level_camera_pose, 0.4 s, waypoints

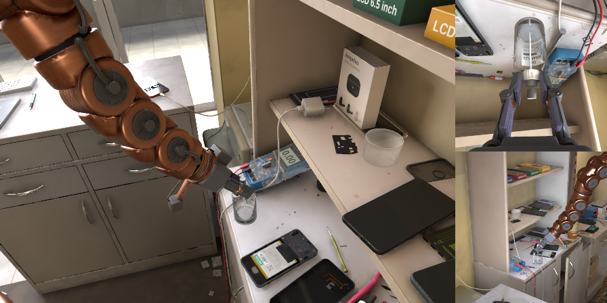R -7 473 482, 55 77 32, -50 0 87, 26. Camera 1266, -5 61 79, 100 8 0
R498618371555577532450500587026

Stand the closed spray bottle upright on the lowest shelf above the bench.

R498618371556577532451500587020
